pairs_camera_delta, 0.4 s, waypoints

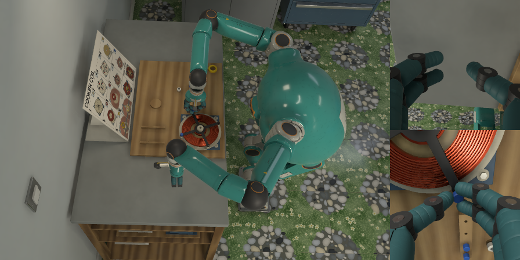R -5 -93 1775, -7 50 86, -100 -5 -6, 1, tips 0 -10 145, 12 8 146, -12 9 147. L -71 184 1525, -4 51 86, -4 -86 51, 26, tips 0 22 145, 12 -21 146, -12 -21 146. Base. Camera 1552, 4 -51 -86

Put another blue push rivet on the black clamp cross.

R: position x=+0 y=+4 z=+7 rotation rx=+0.2 ry=-0.4 rz=+0.3 grip=-1 thumb thumb_x=+0 thumb_y=+4 thumb_z=-1 index index_x=+0 index_y=-4 index_z=-2 middle middle_x=+0 middle_y=-3 middle_z=-1 | L: position x=+0 y=+0 z=+0 grip=-1 thumb thumb_x=+0 thumb_y=+0 thumb_z=+0 index index_x=+0 index_y=+0 index_z=+0 middle middle_x=+0 middle_y=+0 middle_z=+0 | base forward=+0 left=+0 turn_left=+0.0
